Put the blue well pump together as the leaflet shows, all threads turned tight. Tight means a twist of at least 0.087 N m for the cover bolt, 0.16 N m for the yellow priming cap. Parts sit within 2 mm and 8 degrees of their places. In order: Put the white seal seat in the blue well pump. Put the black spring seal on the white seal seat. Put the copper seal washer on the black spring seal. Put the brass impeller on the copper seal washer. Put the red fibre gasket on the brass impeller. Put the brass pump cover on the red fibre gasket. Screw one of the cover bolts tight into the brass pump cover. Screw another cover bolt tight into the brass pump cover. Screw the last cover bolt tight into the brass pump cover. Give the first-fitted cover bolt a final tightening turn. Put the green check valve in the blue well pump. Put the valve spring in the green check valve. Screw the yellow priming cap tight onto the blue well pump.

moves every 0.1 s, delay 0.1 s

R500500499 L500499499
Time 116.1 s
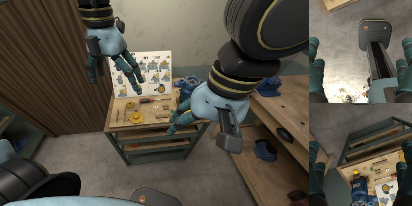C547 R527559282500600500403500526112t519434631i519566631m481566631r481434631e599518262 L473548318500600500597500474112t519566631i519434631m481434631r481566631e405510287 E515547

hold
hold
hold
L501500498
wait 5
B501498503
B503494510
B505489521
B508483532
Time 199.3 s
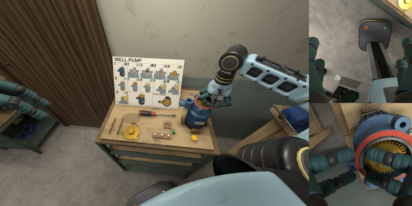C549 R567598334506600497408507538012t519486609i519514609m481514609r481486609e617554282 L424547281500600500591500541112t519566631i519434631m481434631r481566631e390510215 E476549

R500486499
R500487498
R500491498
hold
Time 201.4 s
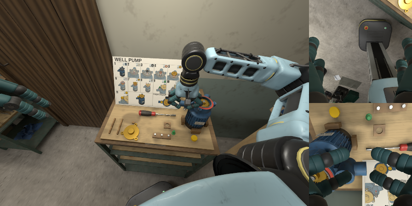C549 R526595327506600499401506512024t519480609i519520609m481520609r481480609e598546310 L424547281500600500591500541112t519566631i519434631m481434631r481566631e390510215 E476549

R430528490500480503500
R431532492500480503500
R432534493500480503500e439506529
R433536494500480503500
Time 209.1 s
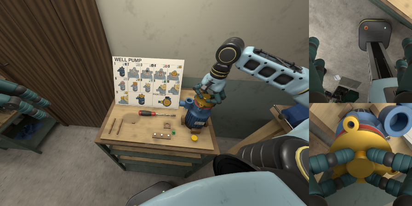C549 R559594338500600500434500575012t519486608i519514608m481513608r481487608e615552287 L424547281500600500591500541112t519566631i519434631m481434631r481566631e390510215 E476549

hold
hold
R499499498
R498499498
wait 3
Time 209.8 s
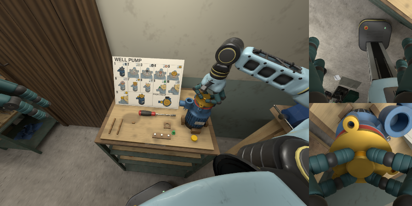C549 R559594338500600500434500575012t519486608i519514608m481513608r481487608e615552287 L424547281500600500591500541112t519566631i519434631m481434631r481566631e390510214 E476549

hold
R499500498
R499502498500499500500
R499504498500498500500
R499505498
R499506498
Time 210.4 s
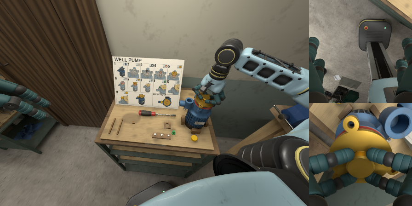C549 R559595337500600500433500574012t519486608i519514608m481513608r481487608e615552287 L424547281500600500591500541112t519566631i519434631m481434631r481566631e390510215 E476549

R500506498
R500506499
R500504499
hold
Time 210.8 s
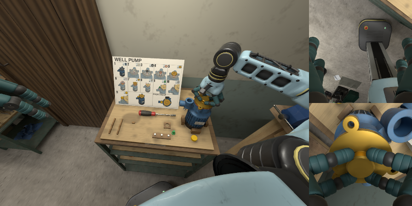C549 R559598337500600500433500574012t519486608i519514608m481513608r481488608e615552286 L424547281500600500591500541112t519566631i519434631m481434631r481566631e390510215 E476549

R500498499
hold
hold
hold
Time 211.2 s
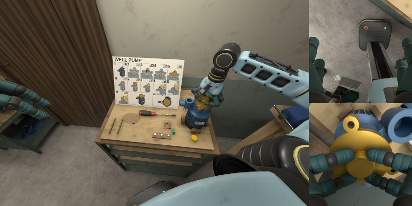C549 R559598337500600500433500574012t519486608i519514608m481513608r481488608e615552286 L424547281500600500591500541112t519566631i519434631m481434631r481566631e390510215 E476549

hold
R499498498
R499499498t500508494i500488491m500489493r500510493
Rt500503498i500495497m500496498r500504498
Rt500499500i500501500m500501500r500499500
Rt500497500i500503500m500503500r500497500
Rt500497500i500503500m500503500r500497500
hold
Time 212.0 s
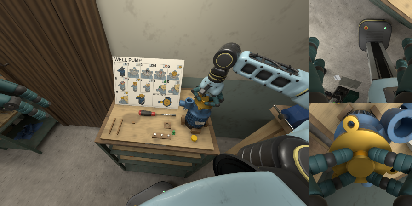C549 R559597337500600500433500574020t519482608i519518609m481516608r481484608e615552286 L424547281500600500591500541112t519566631i519434631m481434631r481566631e390510215 E476549

Rt500499500
Rm500501499
R500499499r500499499
R500491499
R500480499
R500466499
R500455498m500501501r500499501
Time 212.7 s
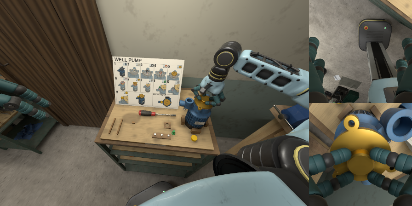C549 R559594337500600500433500574021t519482608i519518609m481517608r481483607e615552287 L424547281500600500591500541112t519566631i519434631m481434631r481566631e390510215 E476549

R500448498
R500447498r500498501
R500453499t500499501m500501501
R500463499r500499501
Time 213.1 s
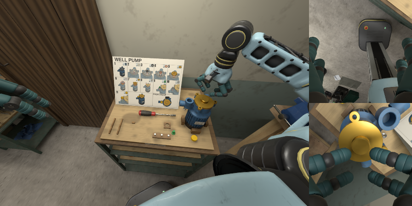C549 R559579337499600500433500574021t519482608i519518609m481518608r481482608e613550291 L424547281500600500591500541112t519566631i519434631m481434631r481566631e390510215 E476549

R500476499i500501500
hold
hold
hold
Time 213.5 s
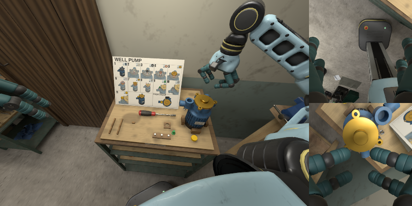C549 R559571337500600500433500574022t519481609i519519609m481518609r481481609e612548293 L424547281500600500591500541112t519566631i519434631m481434631r481566631e390510215 E476549

hold
hold
B498497500
B493489502
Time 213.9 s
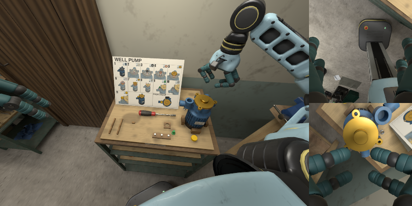C549 R559571337500600500433500574022t519481609i519519609m481518609r481481609e612548293 L424547281500600500591500541112t519566631i519434631m481434631r481566631e391510215 E476549

R501499498 B485476504
B477463507
B471454508
B468451508
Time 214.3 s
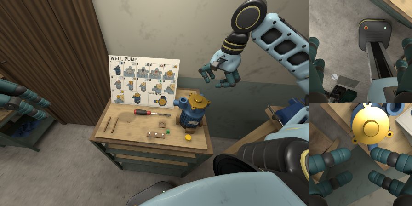C549 R560571337500600500433500574022t519481609i519519609m481518609r481481609e614549292 L425547281500600500591500541112t519566631i519434631m481434631r481566631e392510214 E476549

B469453507
B474459507
B481469506
B489483503
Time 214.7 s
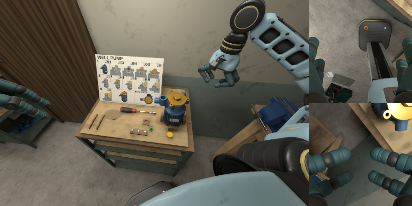C549 R558571338499600500433500574022t519481609i519519609m481518609r481481609e610548293 L423547281500600500591500541112t519566631i519434631m481434631r481566631e388510215 E476549

R495499500
hold
hold
hold
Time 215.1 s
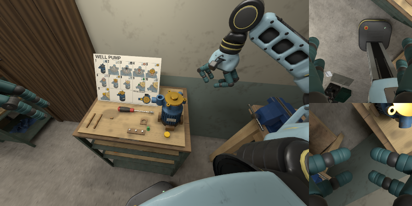C549 R558571337500600500433500574022t519481609i519519609m481518609r481481609e613548293 L424548281501600500591500541112t519566631i519434631m481434631r481566631e391510215 E476549

hold
hold
hold
hold
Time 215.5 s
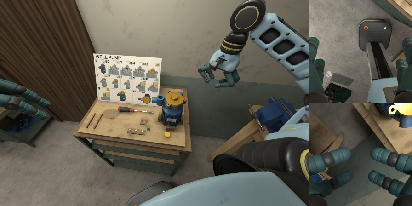C549 R559571337499600500433500574022t519481609i519519609m481518609r481481609e611548293 L424547281500600500591500541112t519566631i519434631m481434631r481566631e390510215 E476549

hold
hold
hold
hold
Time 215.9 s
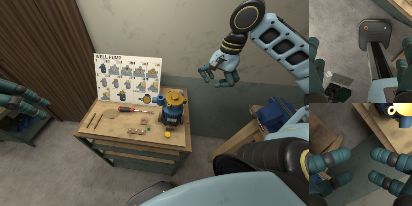C549 R559571337500600500433500574022t519481609i519519609m481518609r481481609e612548293 L424547281500600500591500541112t519566631i519434631m481434631r481566631e390510215 E476549

R500494499t500501499i500498499m500499499r500502499
R499490499t500505497i500493496m500493496r500507496
R495491497t500502499i500498499m500498499r500502499
R489496495500498500500t500505497i500493496m500493496r500507496
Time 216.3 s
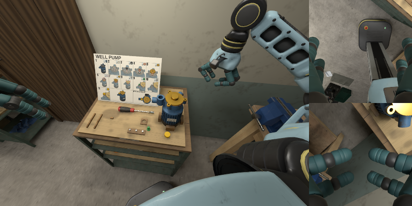C549 R558569337500600500433500574015t519484607i519515607m481515607r481485607e611548294 L424547281500600500591500541112t519566631i519434631m481434631r481566631e390510215 E476549

R476506491500490500500t500500501i500499501m500499501r500501501
R463514488500479500500t500504498i500493497m500494497r500507497e490493513
R453519485500466500500t500500501i500500501m500500501r500500501e487491517
R449521483500456500500t500499502i500503503m500503503r500497503e484488520
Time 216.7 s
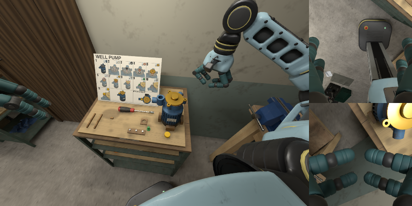C549 R551572335500600500424500565009t519487606i519511606m481511606r481489606e610547296 L424547281500600500591500541112t519566631i519434631m481434631r481566631e390510215 E476549

R450521483500450500500e482490522
R453520483500447500500
R456519484500445501500i500501501
R458519485500445501500
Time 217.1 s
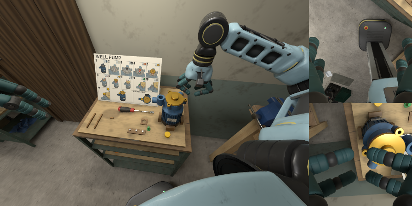C549 R534579330501600500401501511014t519485609i519515609m481515609r481485609e603543304 L424547281500600500591500541112t519566631i519434631m481434631r481566631e390510215 E476549

R459519486500445501500
R461519486500445501500
R462519487500445500500e475496521
R463519487500445500500
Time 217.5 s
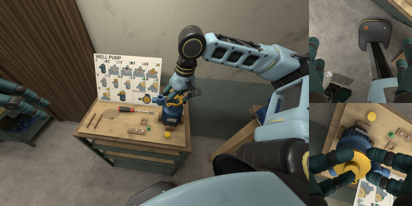C549 R522585326501600500412501453014t519485609i519515609m481515609r481485609e595542311 L424547281500600500591500541112t519566631i519434631m481434631r481566631e390510215 E476549

R464519488500445500500
R465520488500445501500
R466521489499446501500
R467522489499446501500e469505517
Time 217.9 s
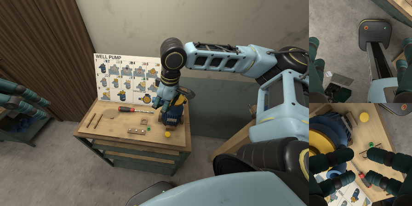C549 R511591323501600500453501412014t519485609i519515609m481515609r481485609e586542318 L424547281500600500591500541112t519566631i519434631m481434631r481566631e391510215 E476549

R468523490500446500500e468505516
R468525490500445501500e469505514
R469527491500445501500
R470529491500445501500
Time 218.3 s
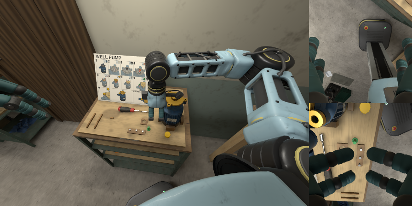C549 R500599320501600500510500401014t519485609i519515609m481515609r481485609e576544322 L424547281500600500591500541112t519566631i519434631m481434631r481566631e391510214 E476549

R471531492500446501500
R472534493500446501500
R473538494500446501500e471516508
R475542494501445501500e471517507
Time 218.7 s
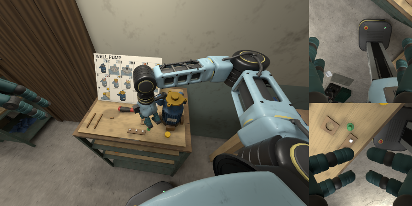C549 R491610318501600500564499423014t519485609i519515609m481515609r481485609e567549326 L424547281500600500591500541112t519566631i519434631m481434631r481566631e391510214 E476549

R478548495501446501500e472519504
R482552496501448501500e477520503
R488549498500457501500
R493543499500467501500
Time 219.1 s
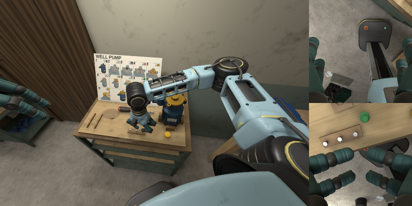C549 R485624317501600500595499469014t519485609i519515609m481515609r481485609e559554327 L424547281500600500591500541112t519566631i519434631m481434631r481566631e391510214 E476549

R497528500500480501500
hold
hold
R501501499501499500500
